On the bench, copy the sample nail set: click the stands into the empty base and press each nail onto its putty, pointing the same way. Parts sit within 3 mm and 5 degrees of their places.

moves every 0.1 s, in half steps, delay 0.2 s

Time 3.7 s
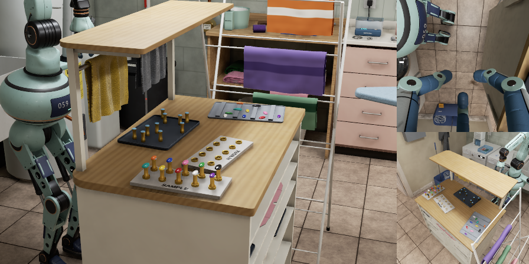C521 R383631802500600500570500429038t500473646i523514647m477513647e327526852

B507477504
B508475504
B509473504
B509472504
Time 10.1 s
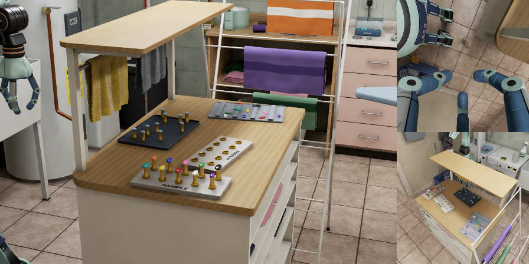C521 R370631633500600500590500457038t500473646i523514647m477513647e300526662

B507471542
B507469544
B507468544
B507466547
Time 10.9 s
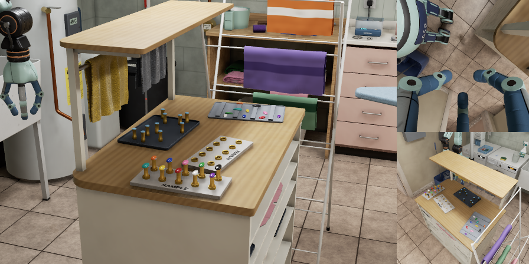C521 R377631621500600500598500482038t500473646i523514647m477513647e302526631

B509462553
B509462553
B508461554
B508461555
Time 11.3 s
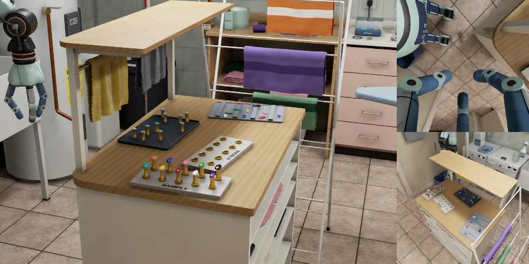C521 R382631616500600500600500496038t500473646i523514647m477513647e308526613

B509461555
B510461556
B509460556
B509461555
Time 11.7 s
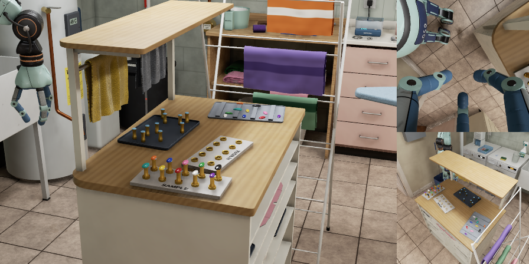C521 R389631610500600500599500512038t500473646i523514647m477513647e316526595

B509461554
B509461555
B508462554
B508463553
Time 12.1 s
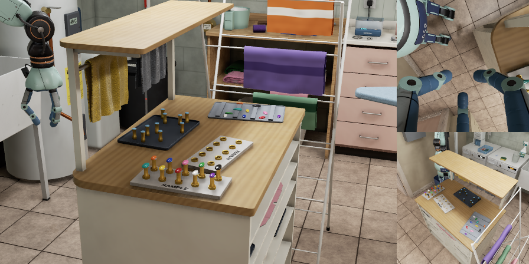C521 R398631606500600500595500531038t500473646i523514647m477513647e328526578

B509462553
B508463551
B508465549
B508466548
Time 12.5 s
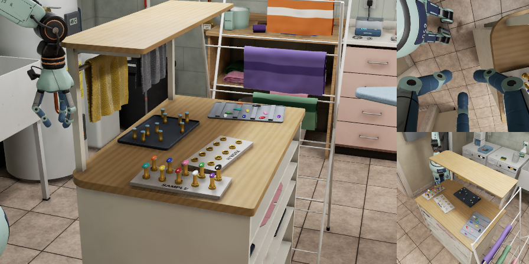C521 R405631604500600500589500545038t500473646i523514647m477513647e341526565

B507467547
B507468545
B507469543
B506471541
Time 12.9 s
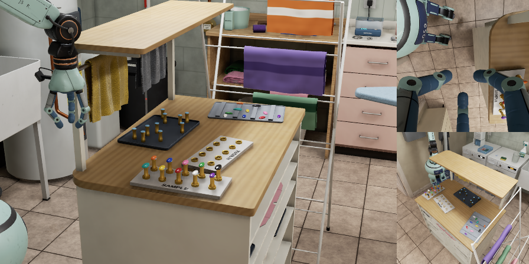C521 R414631603500600500581500559038t500473646i523514647m477513647e355526554

B506473539
B505474537
B505476534
B505477531
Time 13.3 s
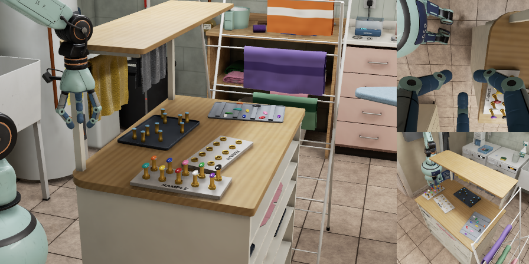C521 R420631603500600500572500569038t500473646i523514647m477513647e368526547

B504479529
B504481527
B503483525
B503485521
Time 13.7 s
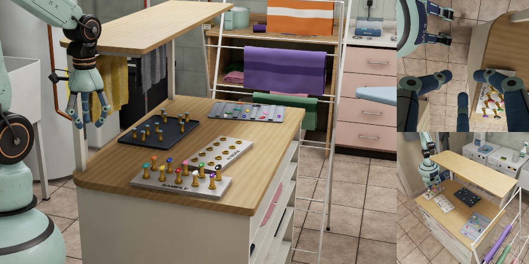C521 R425631603500600500566500575038t500473646i523514647m477513647e379526543

B503487518
B502489516
B501491513
B501493510
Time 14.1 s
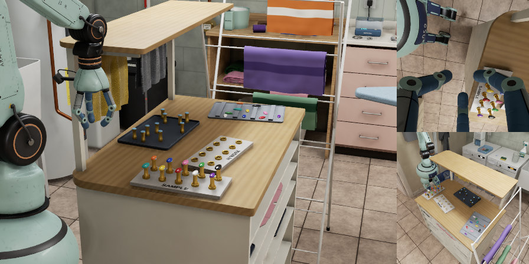C521 R429631604500600500560500580038t500473646i523514647m477513647e387526541

B501495506
B501497503
hold
hold
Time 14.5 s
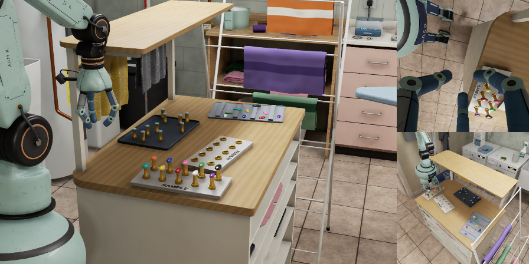C521 R430631604500600500557500582038t500473646i523514647m477513647e390526540

hold
hold
B500498500
B500495500
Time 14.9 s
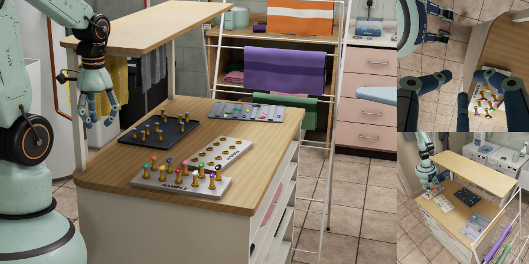C521 R430631604500600500557500582038t500473646i523514647m477513647e391526540

B500493500
B499491500
B499489500
B499487500
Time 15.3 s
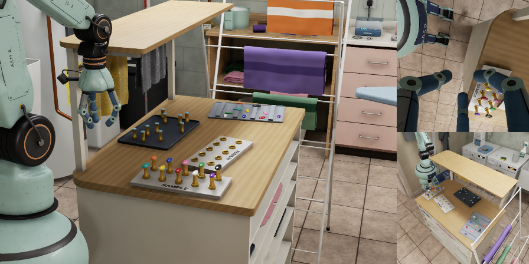C521 R432631604500600500557500582038t500473646i523514647m477513647e392526539

B499486501
B499483501
B499481500
B498479500
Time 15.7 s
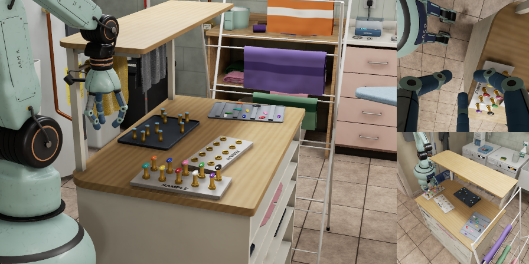C521 R436631602500600500557500582038t500473646i523514647m477513647e397526537

B498477500
B498475500
B498474500
B498472500
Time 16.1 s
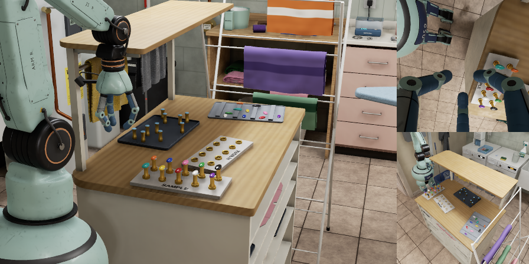C521 R445631598500600500557500582038t500473646i523514647m477513647e406526533

B498470500
B498468501
B498467501
B498466500
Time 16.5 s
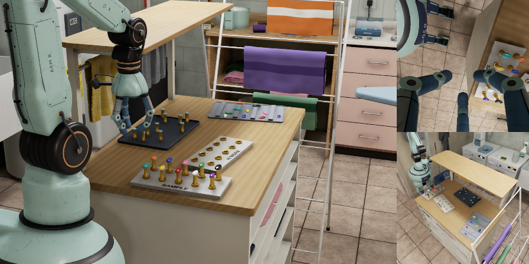C521 R456631593500600500557500582038t500473646i523514647m477513647e417526528

B498465500
B497464500
B497463500
B497463501
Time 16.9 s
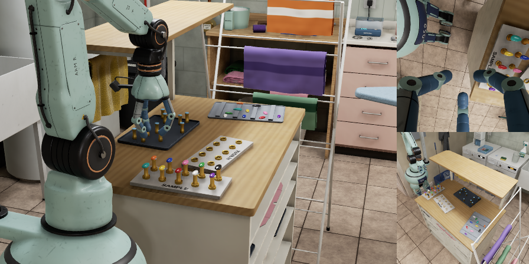C521 R470631587500600500557500582038t500473646i523514647m477513647e431526522

B497462501
B497461500
B498461500
B498460500
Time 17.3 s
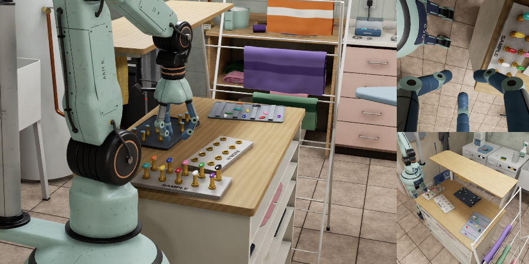C521 R485631580500600500557500582038t500473646i523514647m477513647e446526515

B497460501
B497460501
B497460500
B497460500
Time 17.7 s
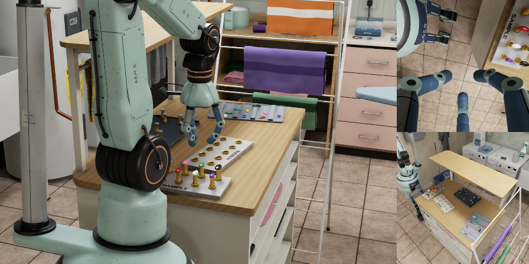C521 R502631573500600500557500582038t500473646i523514647m477513647e462526508

B497460500
B497462501
B497462501
B498463500
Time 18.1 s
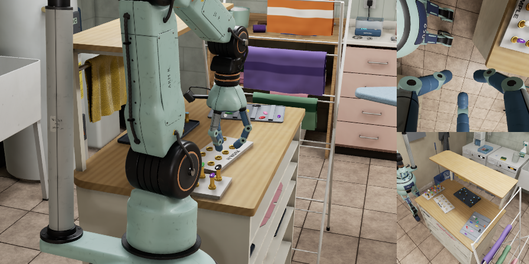C521 R518631566500600500557500582038t500473646i523514647m477513647e478526501

B498463500
B498464500
B497465500
B497466500
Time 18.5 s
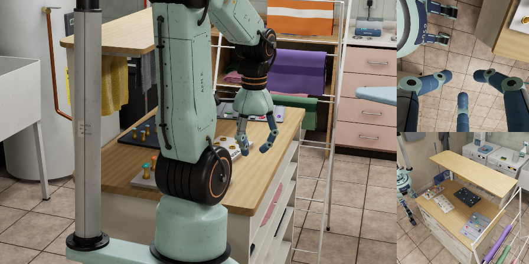C521 R533631559500600500557500582038t500473646i523514647m477513647e493526494

B498468501
B498470501
B498470500
B498472500
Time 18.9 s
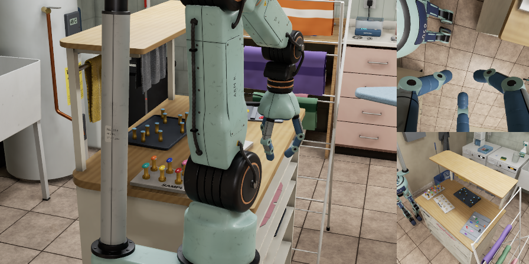C521 R547631553500600500557500582038t500473646i523514647m477513647e507526488

B498474500
B498475500
B498477500
B499480501
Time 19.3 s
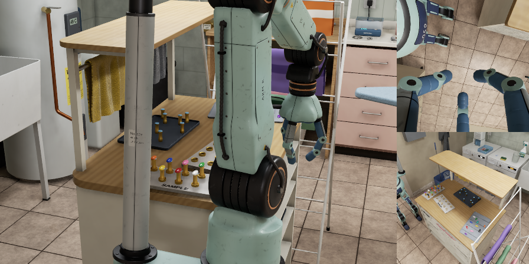C521 R558631548500600500556500583038t500473646i523514647m477513647e518526483

B499482501
B499483500
B499485500
B499487500
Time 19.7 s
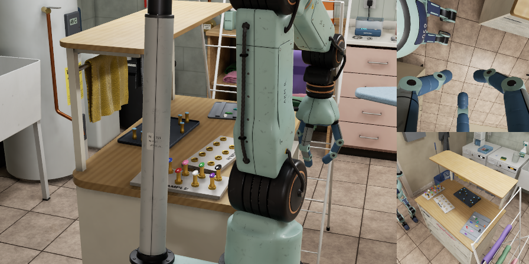C521 R566631544500600500556500583038t500473646i523514647m477513647e527526480

B499489500
B499492500
B500494500
B500496500
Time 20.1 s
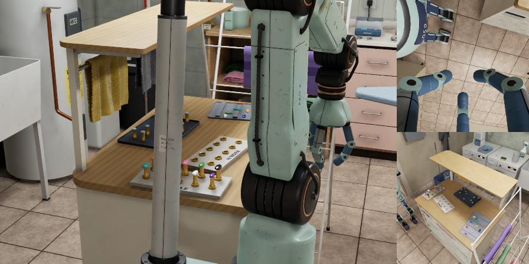C521 R572631542500600500556500583038t500473646i523514647m477513647e532526477

hold
B500499501
B501498503
B503496505
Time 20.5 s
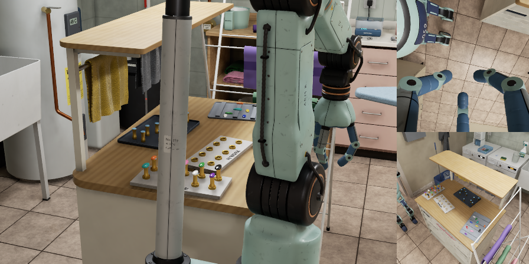C521 R574631541500600500556500583038t500473646i523514647m477513647e534526476

B504494507
B505491510
B506490512
B506488514
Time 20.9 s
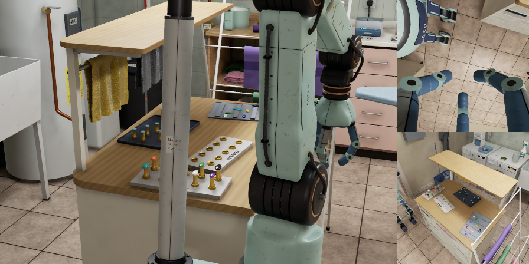C521 R574631542500600500555500583038t500473646i523514647m477513647e536526477

B507486516
B509485519
B510483521
B511481522
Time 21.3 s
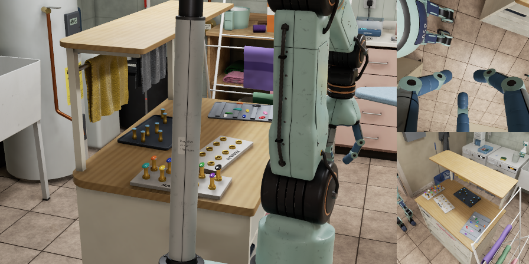C521 R578631544500600500552500586038t500473646i523514647m477513647e542526477

B512480524
B513479527
B514477528
B515475530
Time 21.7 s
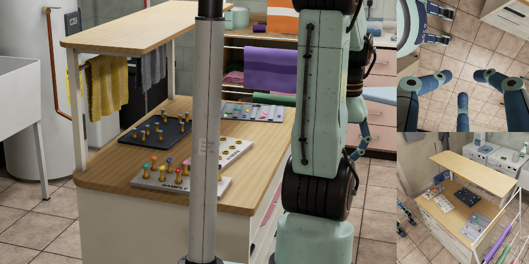C521 R583631549500600500546500589038t500473646i523514647m477513647e552526479

B516474531
B517472534
B517471535
B518470537
